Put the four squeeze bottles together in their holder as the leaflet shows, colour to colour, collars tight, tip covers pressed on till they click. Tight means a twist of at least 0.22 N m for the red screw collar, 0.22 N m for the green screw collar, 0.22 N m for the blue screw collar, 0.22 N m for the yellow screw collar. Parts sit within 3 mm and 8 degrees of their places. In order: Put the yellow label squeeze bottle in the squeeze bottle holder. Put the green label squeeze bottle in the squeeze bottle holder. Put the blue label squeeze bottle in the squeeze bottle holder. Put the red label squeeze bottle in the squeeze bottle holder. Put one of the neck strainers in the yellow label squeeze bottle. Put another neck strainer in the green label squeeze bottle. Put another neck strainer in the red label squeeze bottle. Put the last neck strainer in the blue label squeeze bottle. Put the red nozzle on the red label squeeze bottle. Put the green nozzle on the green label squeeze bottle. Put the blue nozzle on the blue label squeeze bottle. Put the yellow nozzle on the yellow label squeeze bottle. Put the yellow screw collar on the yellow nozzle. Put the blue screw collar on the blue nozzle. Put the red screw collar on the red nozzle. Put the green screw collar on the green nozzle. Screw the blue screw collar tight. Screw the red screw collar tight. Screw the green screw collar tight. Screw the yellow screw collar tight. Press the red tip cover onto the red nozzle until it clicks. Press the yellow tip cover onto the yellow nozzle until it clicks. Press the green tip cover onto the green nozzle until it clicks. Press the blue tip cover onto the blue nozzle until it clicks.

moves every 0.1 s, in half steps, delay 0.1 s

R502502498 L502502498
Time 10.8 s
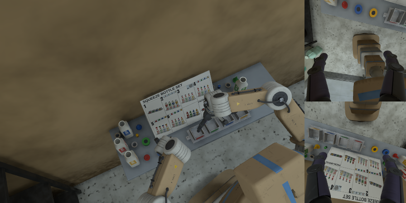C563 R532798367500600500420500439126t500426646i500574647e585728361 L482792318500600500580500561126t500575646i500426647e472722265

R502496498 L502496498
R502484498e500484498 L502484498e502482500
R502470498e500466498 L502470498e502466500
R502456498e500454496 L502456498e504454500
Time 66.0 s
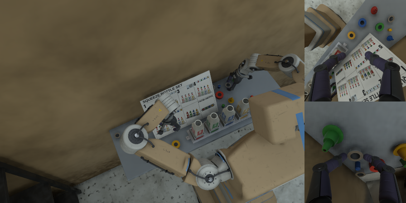C563 R574870455466594504488500401036t500473646i500526646e628770418 L481807365500600500407500537044t500531646i500470646e454721323

Rt500500501i500499500
Rt500501499i500497499
Rt500501499
Rt500503499i500496499
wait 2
R503478494500498500500
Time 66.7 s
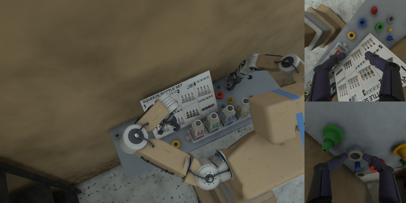C563 R574870455466594504488500401033t500475646i500524647e628770418 L481807365500600500407500537044t500531646i500470646e454721323

R503456488
R509434471500496500500
R513420449500492500500
R516410435500488500500
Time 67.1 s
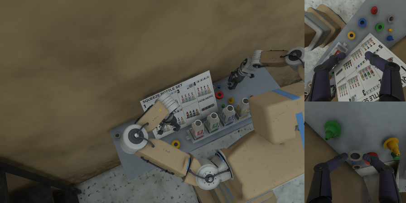C563 R575860451466594504490500401033t500475646i500524647e634763421 L481807365500600500407500537044t500531646i500470646e454721323

R516412429498486500500
R517410425498486500500
R519412425498486500500
R519410423498484500500
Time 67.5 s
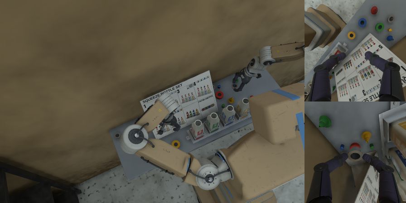C563 R578841437465594502499501400033t500475646i500524647e647748424 L481807365500600500407500537044t500531646i500470646e454721322

R519412421498484498500
R519420417498486498500
R520434413496488498500
R522458416496490500500
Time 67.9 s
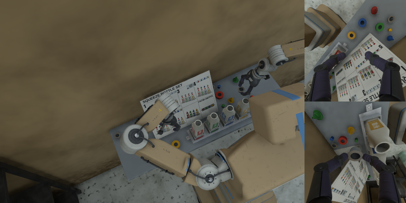C563 R582824420466594499508502400033t500475646i500524647e655736422 L481807365500600500407500537044t500531646i500470646e454721323

R521480426498492500500
R515504445498494500500
R509518467498496498500
R503516484
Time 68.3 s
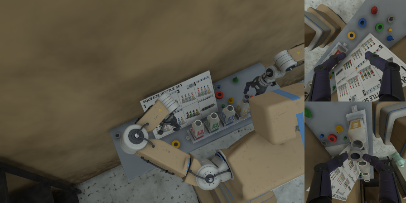C563 R586821407466594496513501401033t500475646i500524647e658733421 L481807365500600500407500537044t500531646i500470646e454721323

hold
hold
R502502498
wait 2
R502512500
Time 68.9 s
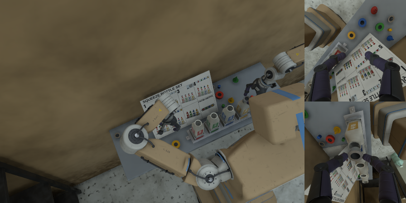C563 R586822406466594495514500401033t500475646i500524647e658734421 L481807365500600500407500537044t500531646i500470646e454721323

R502522502502500500500
R502530502e494512503
R500532500
R500528498
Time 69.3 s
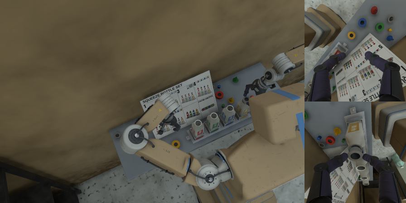C563 R586826407466594496514501401033t500475646i500524647e657736422 L481807365500600500407500537044t500531646i500470646e454721323

R502520498i500498500
R502512498t500501500i500499500
Rt500499500i500501500
Rt500496500i500503500
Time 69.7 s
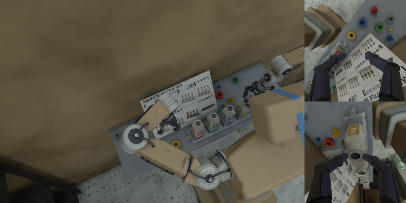C563 R586830407466594496514501401033t500475646i500525647e656739422 L481807365500600500407500537044t500531646i500470646e454720323

Rt500494500i500505500
hold
hold
hold
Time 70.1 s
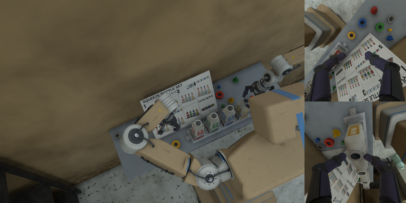C563 R586830407466594496514501401043t500470646i500529647e656739422 L481807365500600500407500537044t500531646i500470646e454720323

hold
hold
R500484498 L482516496500502500500
R502466498 L462532497500504500500
R510456503500500496500 L442552497500506500500
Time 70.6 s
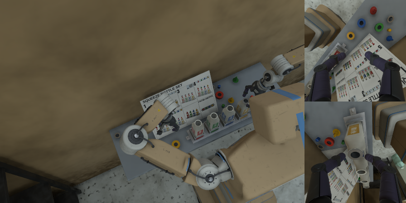C563 R586827407466594496514501401045t500469646i500530647e656738422 L479809365500600500408501538044t500531646i500470646e454721322

R523456510501500490500 L428562500502508502500
R546456524501500484500 L418570499502510502500
R567460536502500478500 L416572499502512502500
R582460543502500472500e524450478 L416574499502512502500
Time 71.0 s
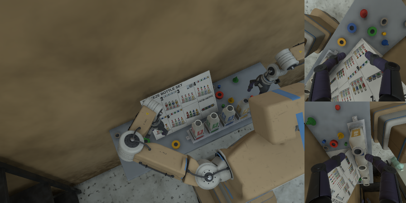C563 R593818410474596497514501401045t500469646i500530647e660730420 L463822365501600499410501544044t500531646i500470646e450729319

R588462546503500468500e516452479 L416572499502512502500
R588462546505500470500e516458479 L414574498502514500500e490556499
R577468539504500476500e514468483 L416572499502514502500e496558502
R562476530502500482500 L416576497502512502500e497562510
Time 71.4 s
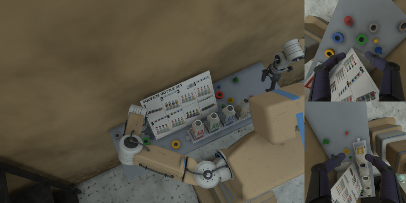C563 R611810420493600500514501401045t500469646i500530647e665722416 L446837365501600499415501552044t500531646i500470646e448739319

R542486520501500488500 L418574499502512502500
R523494510 L428570500502510502500
R510500503500500496500 L442562501502508502500e515552529
L462552501
